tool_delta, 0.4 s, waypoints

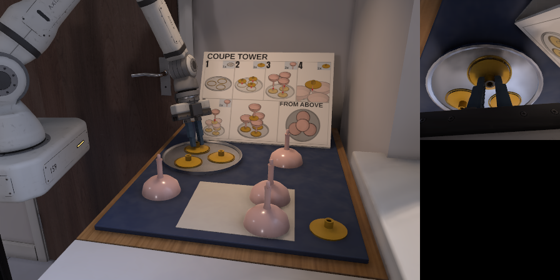R -46 381 994, 16 95 -27, 86 -1 51, 16. Camera 422, -1 35 94, 100 2 0

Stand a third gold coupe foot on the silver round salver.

R500500500500500500511
